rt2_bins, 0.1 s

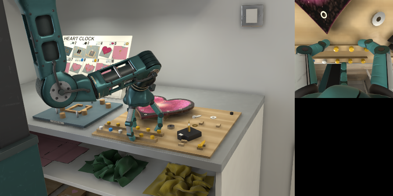R 355 -59 884, 1 0 -100, -43 -91 0, 88, tips 0 -50 153, 44 25 152, -48 28 152. Base. Camera -411 -641 1314, 77 55 -32, 56 -82 -7

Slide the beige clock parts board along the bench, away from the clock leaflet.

0 128 128 129 128 128 128 93 128 128 128 128 128 128 128 128 128 128 128 128
